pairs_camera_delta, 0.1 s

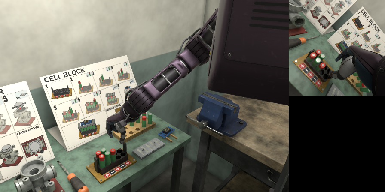R -97 144 804, -2 89 46, -79 -30 53, 22, tips 13 15 104, 13 63 105, 5 38 59, -9 34 53, -18 33 48. Camera 1415, 2 -88 -47

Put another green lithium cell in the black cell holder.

position x=+23 y=-26 z=+40 rotation rx=-0.1 ry=+1.3 rz=+0.7 grip=-2 thumb thumb_x=+0 thumb_y=+2 thumb_z=+0 index index_x=+0 index_y=+0 index_z=+0 middle middle_x=+0 middle_y=+0 middle_z=+2 ring ring_x=+0 ring_y=+0 ring_z=+2 little little_x=+0 little_y=+0 little_z=+2
